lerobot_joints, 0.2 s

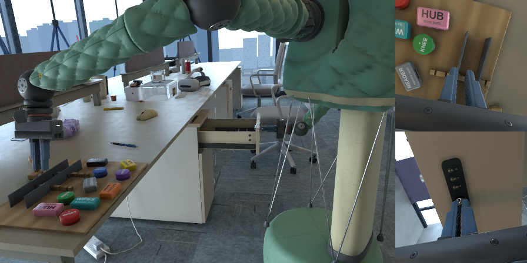R joints 3 63 -71 115 -102 -49 48, 450 -250 605, 87 49 0, 0 0 -100, 4. L joints 69 103 -90 83 84 -72 -77, 399 1026 842, -11 20 -97, 87 49 1, 14. Torso joints 636. Base. Camera -412 1295 1140, 64 -71 -29, -75 -66 -5
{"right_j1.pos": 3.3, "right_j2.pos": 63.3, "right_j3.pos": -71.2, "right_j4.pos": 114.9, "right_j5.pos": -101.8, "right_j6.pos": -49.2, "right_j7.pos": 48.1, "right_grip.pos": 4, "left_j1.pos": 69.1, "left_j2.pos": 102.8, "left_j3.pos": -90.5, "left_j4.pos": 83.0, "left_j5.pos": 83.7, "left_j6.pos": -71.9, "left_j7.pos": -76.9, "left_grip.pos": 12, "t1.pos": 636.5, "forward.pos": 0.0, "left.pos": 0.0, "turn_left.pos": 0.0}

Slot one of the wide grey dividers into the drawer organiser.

{"right_j1.pos": 3.2, "right_j2.pos": 63.3, "right_j3.pos": -71.1, "right_j4.pos": 115.0, "right_j5.pos": -101.7, "right_j6.pos": -49.3, "right_j7.pos": 48.0, "right_grip.pos": 0, "left_j1.pos": 69.9, "left_j2.pos": 102.4, "left_j3.pos": -92.8, "left_j4.pos": 81.5, "left_j5.pos": 92.8, "left_j6.pos": -68.7, "left_j7.pos": -81.4, "left_grip.pos": 12, "t1.pos": 636.5, "forward.pos": 0.0, "left.pos": 0.0, "turn_left.pos": 0.0}
